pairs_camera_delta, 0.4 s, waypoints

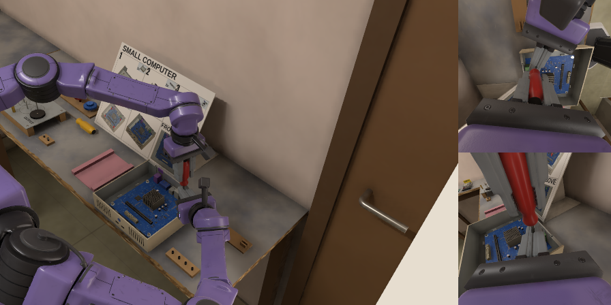R -125 109 1209, -41 -36 84, 91 -22 36, 5. L -120 56 1165, -8 75 66, -83 32 -46, 24. Base. Camera 974, 8 -75 -66

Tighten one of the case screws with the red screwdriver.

R: position x=-1 y=-1 z=+0 rotation rx=+0.1 ry=-0.3 rz=+0.2 grip=+2 | L: position x=+0 y=+1 z=+0 rotation rx=-5.3 ry=+47.2 rz=+41.3 grip=-12 | base forward=+0 left=+0 turn_left=+0.0
